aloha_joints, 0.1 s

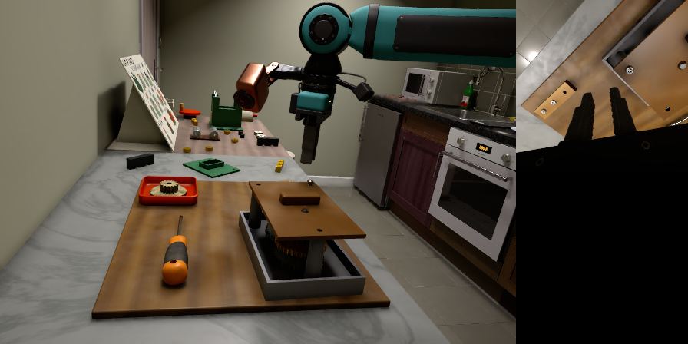R joints 15 4 87 0 88 3, 685 -165 150, 1 0 -100, 30 95 0, 21. Camera 775 509 334, 0 -95 -32, -100 -4 9
[0.260, 0.078, 1.525, 0.004, 1.530, 0.048, 0.19]

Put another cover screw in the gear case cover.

[0.354, 0.118, 1.479, 0.002, 1.537, -0.045, 0.19]
